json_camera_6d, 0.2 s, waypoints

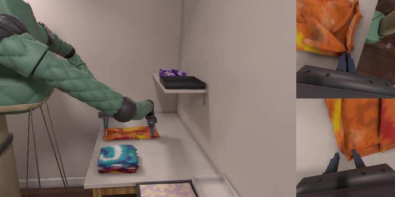R 30 247 1512, 15 94 30, -12 -29 95, 40. L -322 223 1621, 5 99 -10, -98 3 -20, 5. Base. Camera 1472, 2 -96 -27
{"right": {"position": [0.030, 0.247, 1.512], "rotation": [-0.982, 0.179, -0.065, -0.115, -0.287, 0.951], "gripper": 0.040}, "left": {"position": [-0.322, 0.223, 1.621], "rotation": [0.195, -0.112, -0.974, -0.979, 0.030, -0.199], "gripper": 0.005}, "base": [0.000, 0.000, 0.000]}

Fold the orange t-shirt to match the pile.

{"right": {"position": [0.032, 0.259, 1.516], "rotation": [-0.981, 0.180, -0.065, -0.115, -0.287, 0.951], "gripper": 0.040}, "left": {"position": [-0.322, 0.223, 1.620], "rotation": [0.195, -0.112, -0.975, -0.979, 0.031, -0.199], "gripper": 0.007}, "base": [0.000, 0.000, 0.000]}
